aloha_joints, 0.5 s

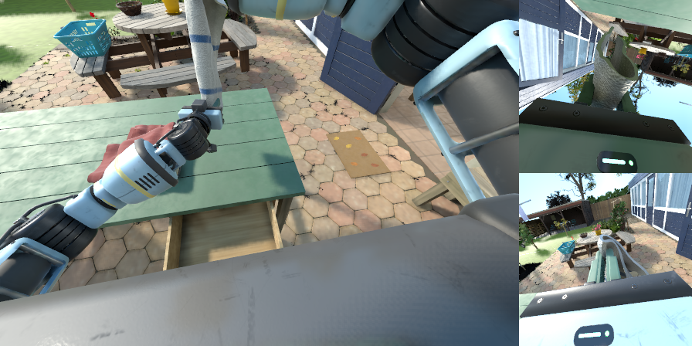R joints 131 4 -85 71 20 -66 -103, 714 35 1347, 100 6 0, 6 -100 1, 6. L joints 78 23 -65 94 -11 -51 69, 693 53 1013, 96 -23 -15, 23 97 -1, 33. Torso joints 438. Base. Head -10 55. Camera 167 -13 1339, 57 -10 -82, -17 -98 0
[1.367, 0.396, -1.134, 1.636, -0.201, -0.886, 1.212, 0.30, 2.285, 0.075, -1.486, 1.236, 0.354, -1.148, -1.798, 0.05, 0.438, 0.000, 0.000, 0.000, -0.175, 0.959]

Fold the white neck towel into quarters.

[1.367, 0.396, -1.134, 1.636, -0.201, -0.886, 1.211, 0.21, 2.285, 0.075, -1.486, 1.237, 0.354, -1.148, -1.798, 0.06, 0.438, 0.000, 0.000, 0.000, -0.173, 0.959]
